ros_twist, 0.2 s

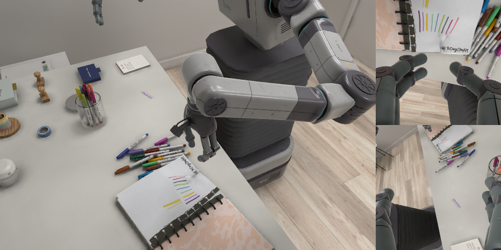R 571 -33 1076, -9 79 -61, 90 -19 -39, 126, tips 0 -75 146, 12 74 147, -12 74 147. L 545 461 904, 1 0 -100, 21 -98 0, 32, tips 0 25 146, 12 -24 147, -12 -24 146. Camera 800 910 1530, -31 -62 -72, -89 45 0

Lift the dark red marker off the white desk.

right_twist: {linear: {x: -0.005, y: 0.008, z: -0.010}, angular: {x: -0.04, y: -0.25, z: 0.21}}
right_gripper: {position: 0.113}
right_thumb: {thumb_x: 0.000, thumb_y: 0.046, thumb_z: 0.000}
right_index: {index_x: 0.000, index_y: -0.047, index_z: 0.000}
right_middle: {middle_x: 0.000, middle_y: -0.047, middle_z: 0.000}
left_twist: {linear: {x: -0.001, y: -0.022, z: -0.008}, angular: {x: 0.02, y: -0.08, z: -0.06}}
left_gripper: {position: 0.026}
left_thumb: {thumb_x: 0.000, thumb_y: -0.014, thumb_z: -0.003}
left_index: {index_x: 0.000, index_y: 0.008, index_z: -0.002}
left_middle: {middle_x: 0.000, middle_y: 0.005, middle_z: 0.000}
